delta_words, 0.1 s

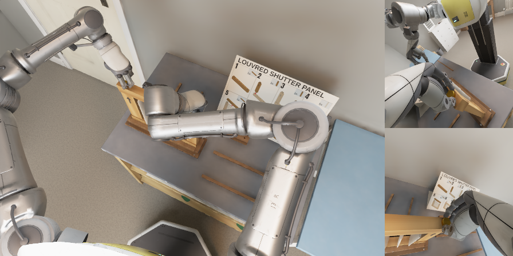R -19 782 417, -1 100 0, 83 1 56, 16, tips 16 35 134, 26 68 136, 6 66 135, -11 46 61. L -267 782 544, 1 100 1, -69 0 72, 16, tips 16 -34 134, 26 -65 135, 6 -67 135, -11 -46 61. Base. Camera 1100, -2 91 42, 100 2 0

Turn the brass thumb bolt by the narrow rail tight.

R left 2 away 1 tipnear 1 cw 20 tipright 1 close 15t501523491i498486495m500490496r500500500 L right 1 down 1 away 1 cw 21 close 15t501476491i498510496m500512495r500500500 B500500500
